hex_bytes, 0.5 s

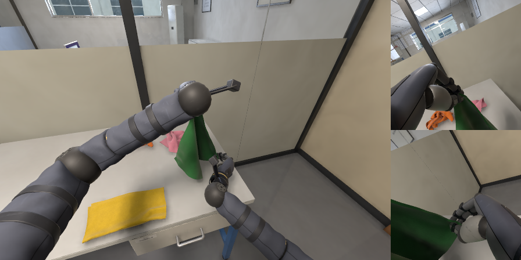R 91 494 502, -35 33 88, 92 -3 38, 0, tips 16 45 122, 20 58 125, 4 55 124, -12 52 122, -28 55 109. L 1 245 513, 10 83 55, 30 51 -81, 0, tips 15 -41 125, 22 -49 125, 4 -49 126, -12 -47 121, -28 -49 109. Base. Head 0 35. Camera 1442, 0 57 82, 100 0 0

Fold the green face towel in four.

8F58D575AAB5655656FFF8008008008008008008008008008008008008008008006E984D77A7A88647F9FF7800800800800800800800800800800800800800800800800800800800800
